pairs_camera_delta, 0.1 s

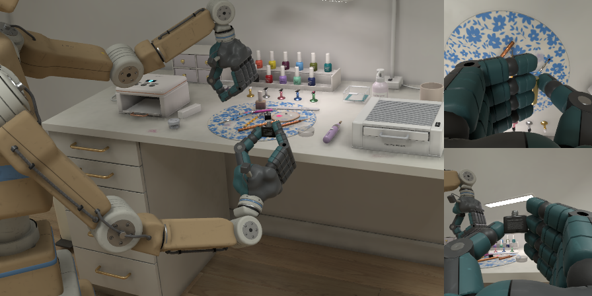R 124 -28 1572, 28 -86 42, 92 12 -37, 31, tips 0 -34 180, 43 23 183, 14 23 183, -14 23 183, -43 23 183. L 44 -168 1904, 18 88 44, -87 -6 48, 4, tips 0 45 180, 43 15 161, 14 15 161, -14 15 161, -43 15 161. Camera 719, -9 -91 -40

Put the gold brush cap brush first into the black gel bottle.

R: position x=+0 y=+1 z=+0 rotation rx=-0.1 ry=-0.1 rz=+0.2 grip=-15 thumb thumb_x=+0 thumb_y=+16 thumb_z=-4 index index_x=+0 index_y=-7 index_z=-2 middle middle_x=+0 middle_y=-10 middle_z=-3 ring ring_x=+0 ring_y=-7 ring_z=-2 little little_x=+0 little_y=-7 little_z=-2 | L: position x=+29 y=+1 z=-45 rotation rx=-9.0 ry=-1.4 rz=-9.4 grip=-4 thumb thumb_x=+0 thumb_y=-9 thumb_z=-1 index index_x=+0 index_y=+3 index_z=-2 middle middle_x=+0 middle_y=+3 middle_z=-3 ring ring_x=+0 ring_y=+3 ring_z=-3 little little_x=+0 little_y=+3 little_z=-2
